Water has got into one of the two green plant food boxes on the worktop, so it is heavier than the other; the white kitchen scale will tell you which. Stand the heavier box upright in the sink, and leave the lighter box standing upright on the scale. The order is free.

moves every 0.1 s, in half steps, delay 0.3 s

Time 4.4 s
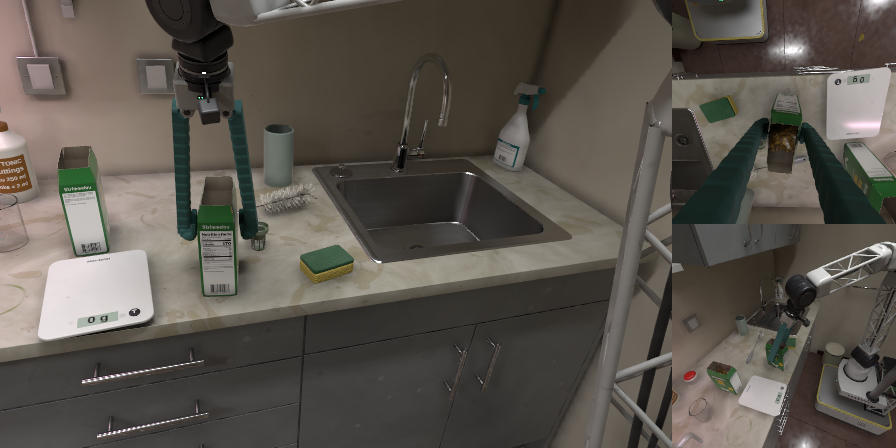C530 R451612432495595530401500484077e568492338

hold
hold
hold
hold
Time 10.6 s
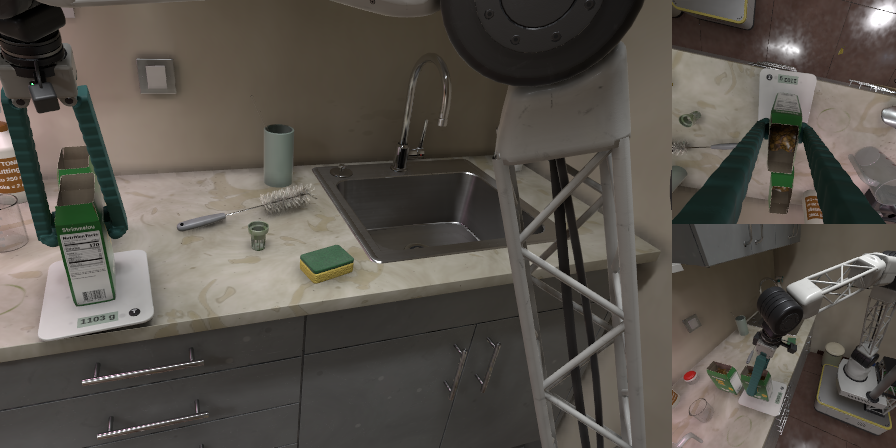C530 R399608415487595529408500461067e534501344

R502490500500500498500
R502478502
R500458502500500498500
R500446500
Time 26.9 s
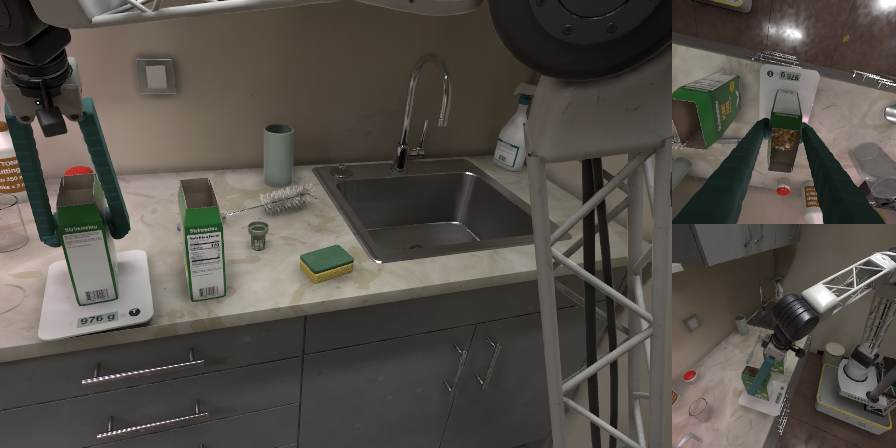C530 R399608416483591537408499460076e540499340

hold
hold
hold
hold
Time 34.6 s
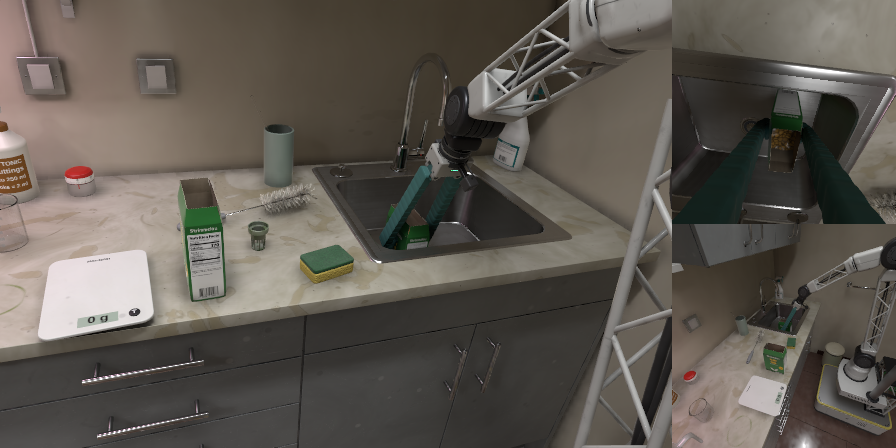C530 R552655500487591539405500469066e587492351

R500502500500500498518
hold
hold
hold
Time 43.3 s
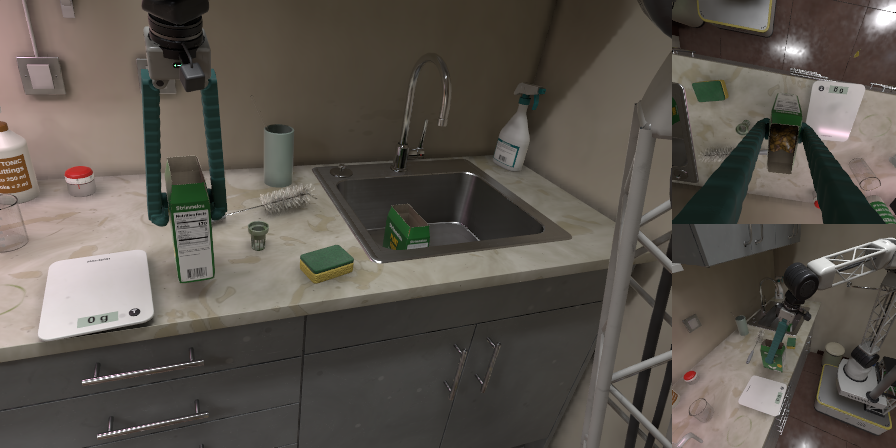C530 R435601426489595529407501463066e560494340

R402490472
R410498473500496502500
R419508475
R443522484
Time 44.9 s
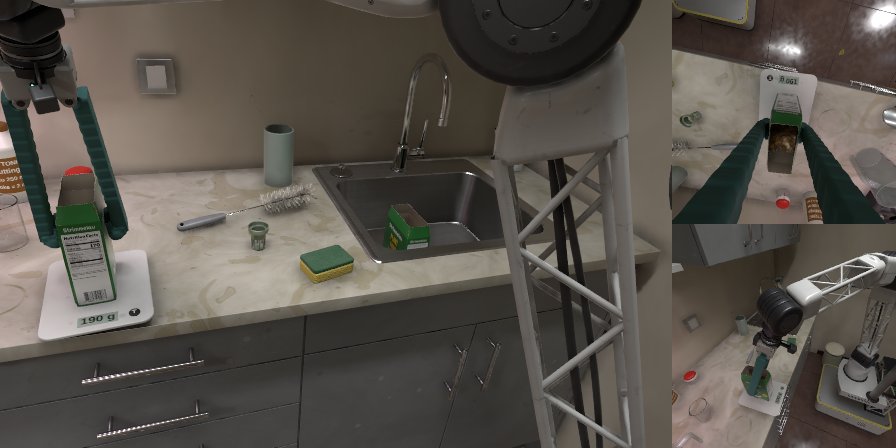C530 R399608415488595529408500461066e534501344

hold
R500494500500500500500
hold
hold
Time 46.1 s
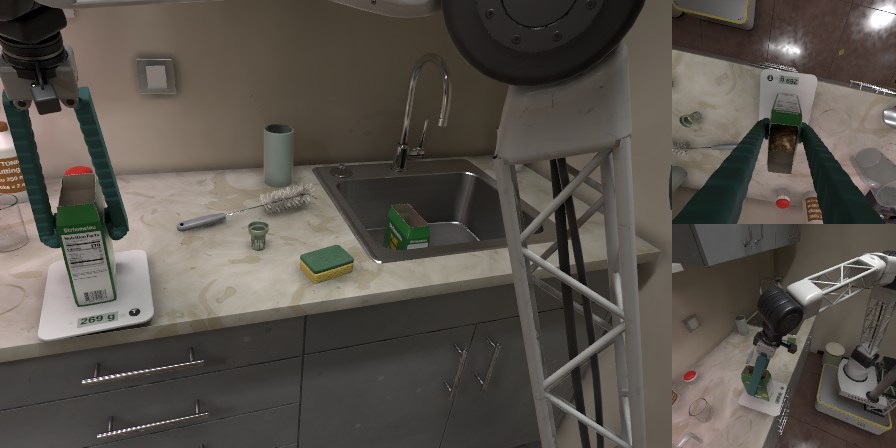C530 R399608415488595529408500461066e534501344

hold
hold
R500502500
hold
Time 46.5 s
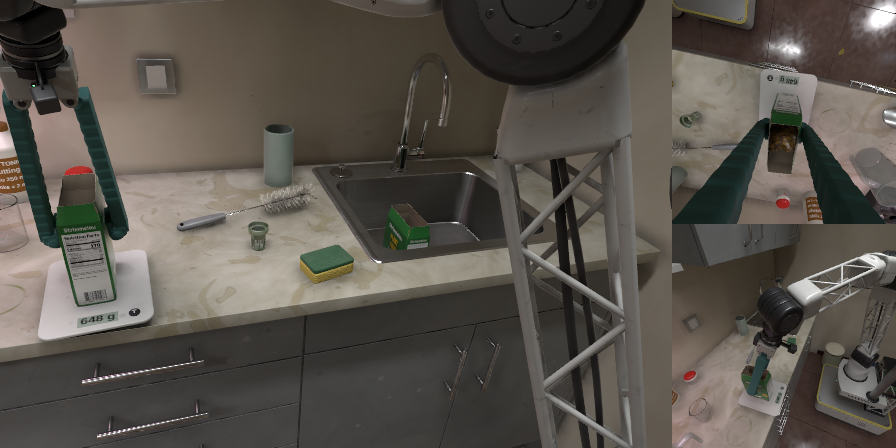C530 R399608415488595529408500461070e534501344

R500492500500500500528
R502478500
R502454500
R500426502
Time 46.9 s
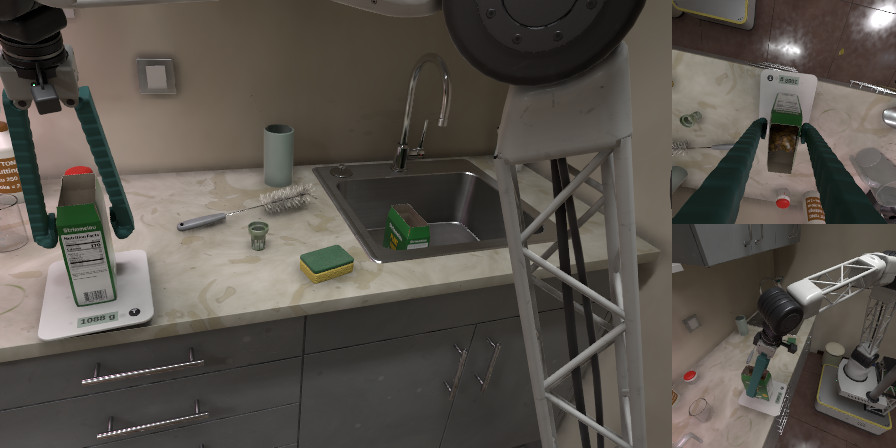C530 R399608415488595529408500461084e534501344

R500406502
R500396500500500498500
R509396496
R520398489
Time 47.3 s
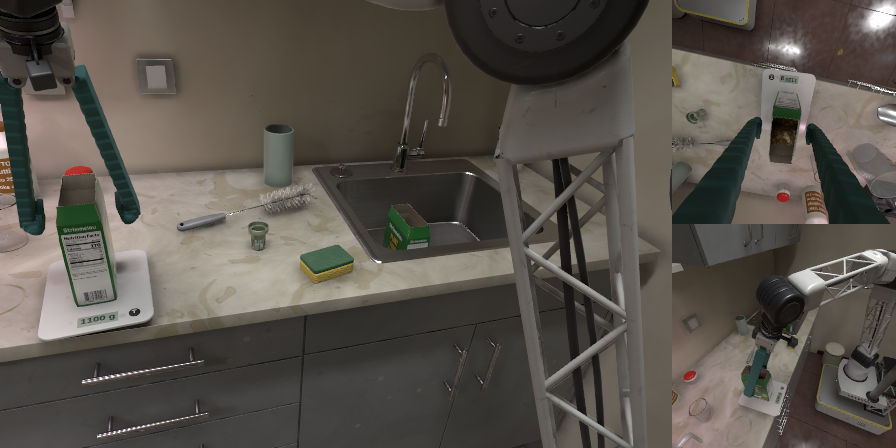C530 R399596415487595528408500461112e534501344

R539408481
R552426474
R553446472
R544462476
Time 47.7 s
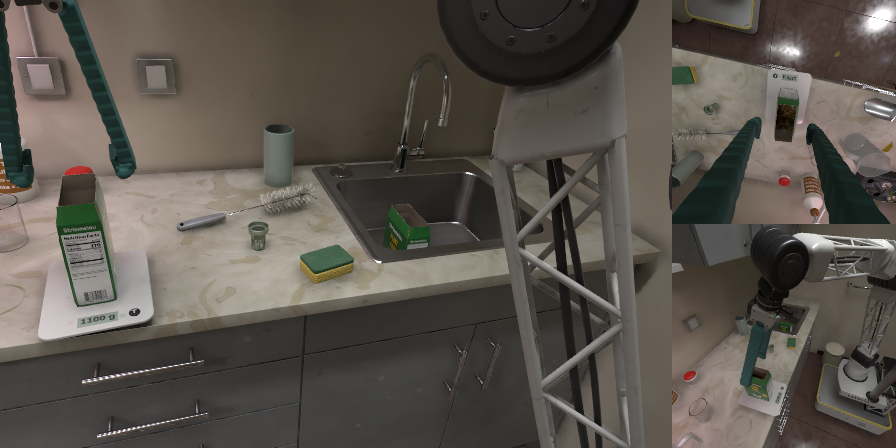C530 R402575414488595528408500461112e535501343

R526480486
hold
hold
hold
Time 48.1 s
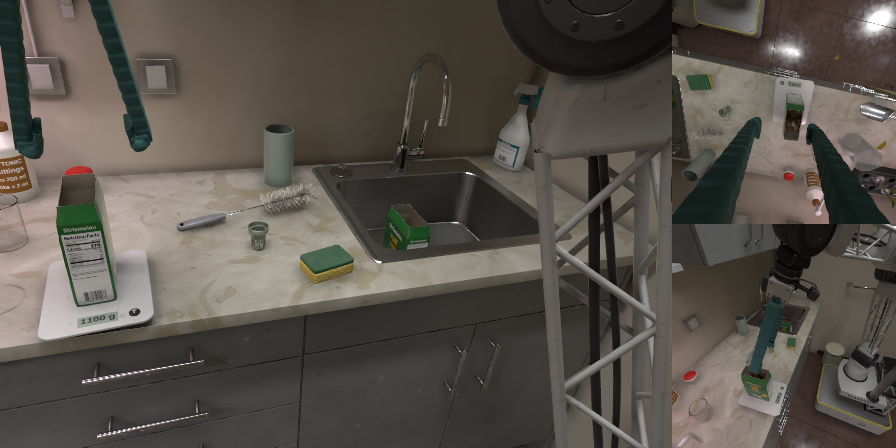C530 R412565409488595529408500461112e544498340

hold
hold
hold
R500498500
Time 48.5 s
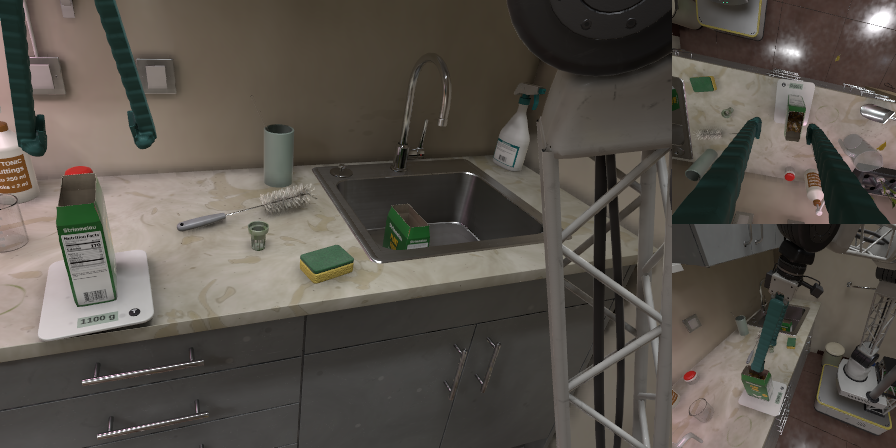C530 R413564408488595528408500461112e543498340

hold
R500498500
hold
hold
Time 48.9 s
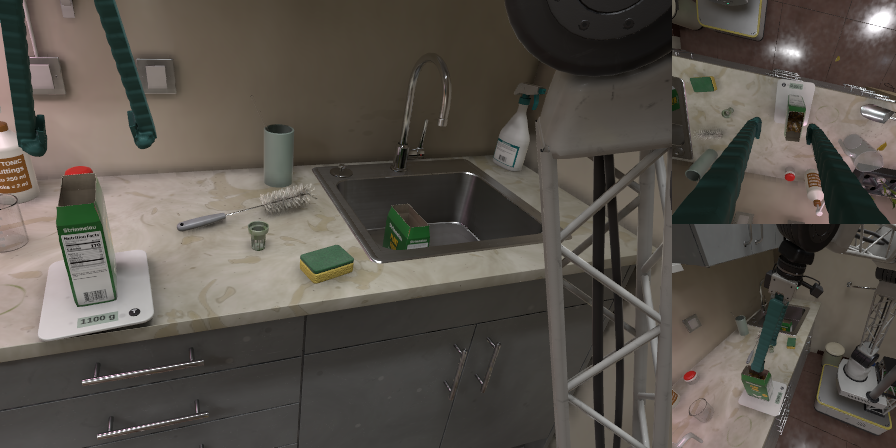C530 R412564408488595528408500461112e543498340

hold
hold
hold
hold
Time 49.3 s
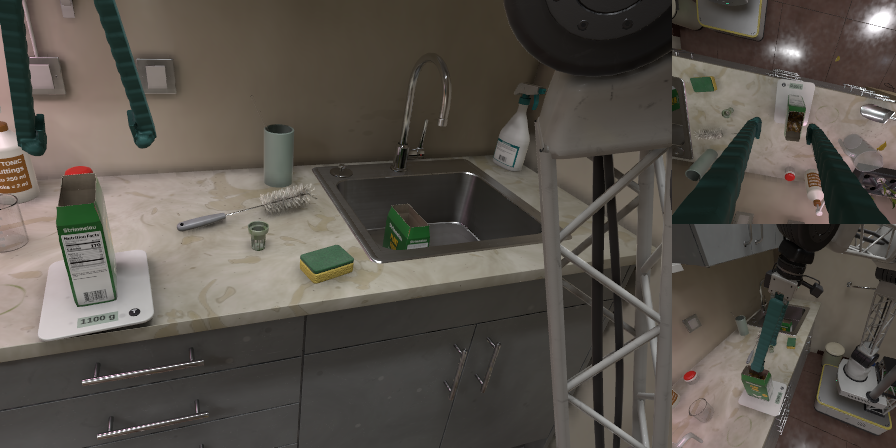C530 R412564408488595528408500461112e543498340

done
